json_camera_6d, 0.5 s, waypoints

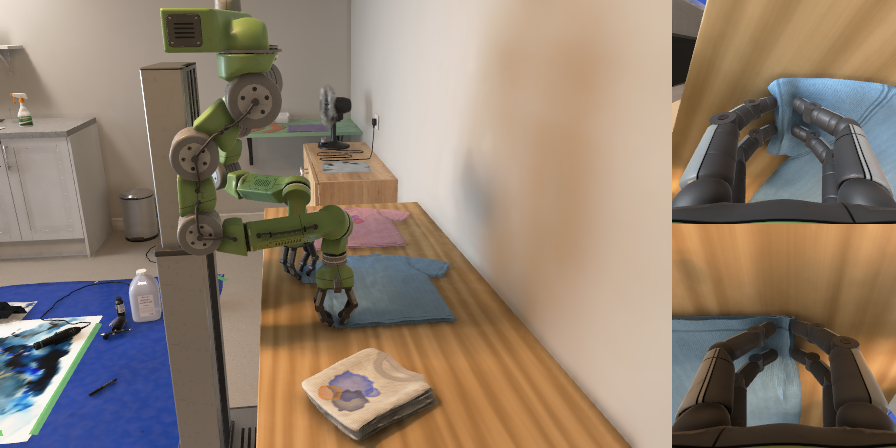R -1 235 1337, 1 94 34, -99 5 -10, 15, tips 19 -15 146, 18 16 147, -18 16 147, -18 -15 146. L -109 144 1594, 1 94 34, 78 -22 59, 15, tips 19 16 147, 18 -15 147, -18 -15 147, -18 17 146. Base. Camera 688, -1 -94 -34
{"right": {"position": [-0.001, 0.235, 1.337], "rotation": [0.111, 0.336, -0.935, -0.994, 0.051, -0.100], "gripper": 0.015, "thumb": [0.019, -0.015, 0.146], "index": [0.018, 0.016, 0.147], "middle": [-0.018, 0.016, 0.147], "ring": [-0.018, -0.015, 0.146]}, "left": {"position": [-0.109, 0.144, 1.594], "rotation": [-0.629, -0.259, 0.733, 0.777, -0.223, 0.588], "gripper": 0.015, "thumb": [0.019, 0.016, 0.147], "index": [0.018, -0.015, 0.147], "middle": [-0.018, -0.015, 0.147], "ring": [-0.018, 0.017, 0.146]}, "base": [0.000, 0.000, 0.000]}

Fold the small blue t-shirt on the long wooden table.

{"right": {"position": [0.004, 0.238, 1.339], "rotation": [0.111, 0.337, -0.935, -0.994, 0.042, -0.103], "gripper": 0.000, "thumb": [0.019, -0.007, 0.147], "index": [0.018, 0.006, 0.147], "middle": [-0.018, 0.006, 0.147], "ring": [-0.018, -0.008, 0.147]}, "left": {"position": [-0.105, 0.145, 1.598], "rotation": [-0.629, -0.260, 0.733, 0.778, -0.217, 0.590], "gripper": 0.000, "thumb": [0.018, 0.007, 0.147], "index": [0.018, -0.005, 0.147], "middle": [-0.018, -0.006, 0.147], "ring": [-0.018, 0.010, 0.147]}, "base": [0.000, 0.000, 0.000]}
